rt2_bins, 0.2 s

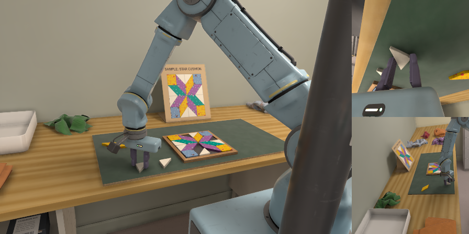R 454 268 25, 0 0 -100, 66 75 0, 30. Base. Camera -214 424 405, 87 -37 -32, -38 -92 4

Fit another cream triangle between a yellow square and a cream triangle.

0 128 128 130 128 128 128 154 128 128 128
